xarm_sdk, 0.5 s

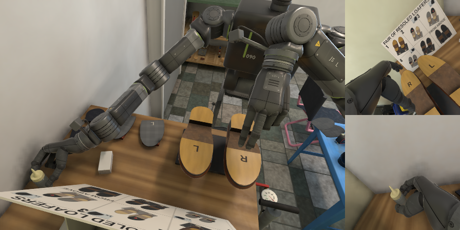R 771 -507 42, 88 0 -48, 0 -100 0, 29, tips 15 22 125, 24 66 126, 6 67 126, -10 40 66, -22 39 59. L 530 -20 231, 0 0 -100, -100 0 0, 96, tips 15 12 123, 23 -106 124, 6 -106 125, -10 -40 66, -21 -39 60. Base. Camera 907 -87 578, -68 -23 -70, -36 93 4
right.set_servo_cartesian([771.0, -506.7, 42.0, 179.7, -61.1, 0.1])
right.set_gripper_position(261)
right.move_thumb(15.3, 22.1, 124.9)
right.move_index(24.2, 66.1, 126.2)
right.move_middle(6.1, 66.8, 125.7)
right.move_ring(-9.8, 40.3, 66.2)
right.move_little(-21.7, 38.7, 59.3)
left.set_servo_cartesian([530.1, -20.1, 230.7, 179.9, 0.1, -90.0])
left.set_gripper_position(850)
left.move_thumb(15.1, 12.3, 123.0)
left.move_index(23.2, -105.5, 124.3)
left.move_middle(5.9, -106.2, 125.3)
left.move_ring(-9.7, -39.6, 66.4)
left.move_little(-21.4, -38.7, 60.2)
base.move(0.0, 0.0, 0.0)

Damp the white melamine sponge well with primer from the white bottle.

right.set_servo_cartesian([771.5, -507.3, 47.8, 179.7, -61.1, 0.1])
right.set_gripper_position(116)
right.move_thumb(16.3, 34.6, 121.7)
right.move_index(22.8, 59.1, 124.0)
right.move_middle(6.1, 62.2, 124.2)
right.move_ring(-9.8, 40.4, 60.9)
right.move_little(-20.5, 39.9, 55.8)
left.set_servo_cartesian([530.1, -20.1, 230.6, 179.9, 0.1, -90.0])
left.move_thumb(15.0, 11.9, 123.1)
left.move_index(23.1, -105.7, 124.2)
left.move_middle(6.0, -106.2, 125.3)
left.move_ring(-9.7, -39.7, 66.4)
left.move_little(-21.2, -38.6, 60.8)
base.move(-0.1, -0.3, 0.0)
